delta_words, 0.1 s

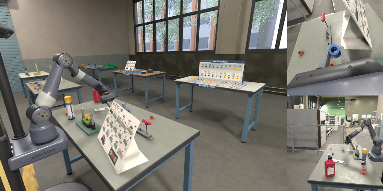R -241 416 1100, 58 62 -52, -67 1 -74, 33. Base. Camera 580, -1 29 96, 100 4 0

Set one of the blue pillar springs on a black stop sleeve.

R left 52 up 13 near 18 cw 3 close 8 B500500500
